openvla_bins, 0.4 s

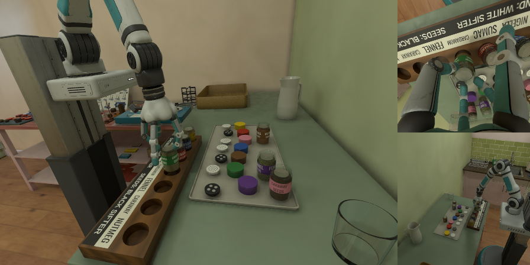R -99 37 565, 15 90 40, 98 -20 7, 42, tips 0 -28 146, 97 -32 142, 17 24 146, -17 24 146, -90 -29 145. Base. Camera 390, -9 -91 -40

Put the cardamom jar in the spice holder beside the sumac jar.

129 128 129 128 128 128 42 128 128 128 128 128 128 128 128 128 129 127 127 128 128 128 128 128 128
